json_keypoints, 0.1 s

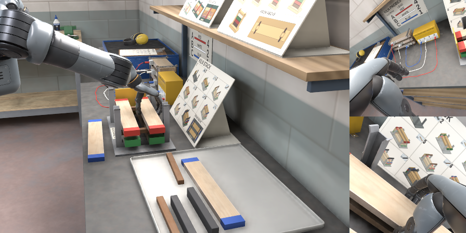R 674 -74 93, -1 0 -100, 84 -54 -1, 57, tips 17 8 124, 27 82 124, 6 81 124, -16 81 121. L 481 397 337, 0 0 -100, -100 0 0, 96, tips 17 13 122, 29 -106 123, 6 -107 125, -18 -107 121. Camera -332 -1139 625, 69 63 -36, 67 -74 0
{"right": {"points": [675.1, -74.5, 212.6, 641.0, -53.6, 93.1, 706.3, -95.0, 92.2], "thumb": [17.4, 7.7, 123.7], "index": [26.7, 81.7, 124.4], "middle": [5.6, 81.5, 124.5], "ring": [-15.6, 81.0, 121.0]}, "left": {"points": [481.1, 397.4, 456.6, 423.0, 397.3, 336.6, 539.0, 397.3, 336.5], "thumb": [16.9, 12.7, 121.9], "index": [29.1, -106.0, 123.5], "middle": [5.6, -106.9, 124.6], "ring": [-18.0, -107.0, 121.0]}}

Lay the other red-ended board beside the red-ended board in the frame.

{"right": {"points": [674.4, -75.5, 230.5, 634.3, -50.7, 111.0, 711.5, -99.7, 109.9], "thumb": [17.4, -0.3, 122.7], "index": [27.7, 91.7, 124.4], "middle": [5.6, 91.5, 124.5], "ring": [-16.6, 91.0, 121.0]}, "left": {"points": [480.7, 397.6, 456.7, 422.6, 397.5, 336.8, 538.6, 397.6, 336.7]}}
